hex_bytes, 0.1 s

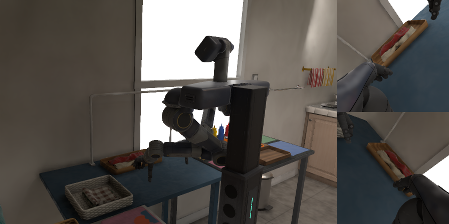R 78 592 1450, -16 98 8, -87 -18 46, 96, tips 15 -12 123, 21 105 124, 4 106 125, -13 107 122, -28 104 102. L -93 613 1286, -8 98 16, 44 18 -88, 96, tips 15 12 123, 21 -106 124, 4 -106 125, -13 -106 121, -28 -104 102. Base. Camera 706, 1 22 98, 100 -4 0

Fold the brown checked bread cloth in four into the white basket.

7F77FF80180280080F000800800800800800800800800800800800800800800800800800800800800800000800800800800800800800800800800800800800800800800800800
